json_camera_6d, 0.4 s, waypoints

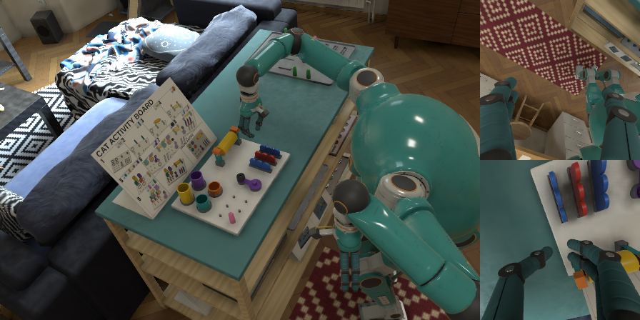R 50 -109 1517, 11 69 72, -71 56 -43, 22, tips 0 -20 146, 12 19 146, -12 19 146. L 253 233 1002, 14 68 72, 4 -73 68, 126, tips 0 75 145, 12 -74 147, -12 -74 147. Base. Camera 1923, -14 -68 -72
{"right": {"position": [0.050, -0.109, 1.517], "rotation": [0.697, 0.460, -0.550, -0.709, 0.561, -0.428], "gripper": 0.022, "thumb": [0.000, -0.020, 0.146], "index": [0.012, 0.019, 0.146], "middle": [-0.012, 0.019, 0.146]}, "left": {"position": [0.253, 0.233, 1.002], "rotation": [-0.989, 0.067, 0.132, 0.041, -0.733, 0.679], "gripper": 0.126, "thumb": [0.000, 0.075, 0.145], "index": [0.012, -0.074, 0.147], "middle": [-0.012, -0.074, 0.147]}, "base": [0.000, 0.000, 0.000]}

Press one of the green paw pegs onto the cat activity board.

{"right": {"position": [0.098, -0.210, 1.603], "rotation": [0.675, 0.473, -0.567, -0.727, 0.558, -0.400], "gripper": 0.022, "thumb": [0.000, -0.020, 0.146], "index": [0.012, 0.019, 0.146], "middle": [-0.012, 0.019, 0.146]}, "left": {"position": [0.253, 0.233, 1.002], "rotation": [-0.989, 0.067, 0.132, 0.042, -0.732, 0.680], "gripper": 0.126, "thumb": [0.000, 0.075, 0.145], "index": [0.012, -0.074, 0.147], "middle": [-0.012, -0.074, 0.147]}, "base": [0.000, 0.000, 0.000]}
